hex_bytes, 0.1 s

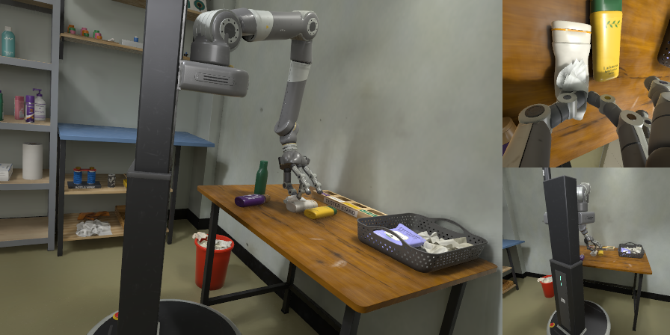R 231 336 1309, 25 89 -38, 50 -45 -74, 0, tips 0 -13 175, 30 95 176, 0 9 178, -30 95 176. Base. Camera 1162, 3 19 98, 99 -13 0

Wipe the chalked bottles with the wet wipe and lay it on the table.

87C80C811800800800FFF800800800800800800800800800800800800800800800
